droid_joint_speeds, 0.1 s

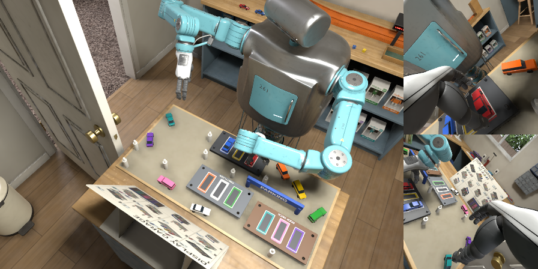R joints 126 76 -87 133 95 -76 35, 403 -250 1110, 0 0 -100, 90 44 0, 80, tips 15 0 124, 21 94 125, 4 94 125. L joints 86 21 -82 94 115 -101 -97, 369 70 926, 0 0 -100, 99 10 0, 80, tips 15 1 124, 21 -94 125, 4 -94 125. Torso joints 269. Base. Camera 1009 279 1910, -48 -35 -81, -62 79 2

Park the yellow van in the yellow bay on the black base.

[0.00, 0.00, 0.00, 0.00, 0.00, 0.00, 0.01, 0.17, 0.000, 0.000, 0.000, 0.000, 0.000, 0.000, 0.000, 0.000, 0.000, 0.16, 0.17, -0.04, 0.15, 0.14, -0.19, -0.25, 0.24, -0.001, -0.055, 0.000, 0.000, 0.040, 0.000, 0.000, 0.035, 0.000, -0.001, 0.000, 0.000, 0.00]
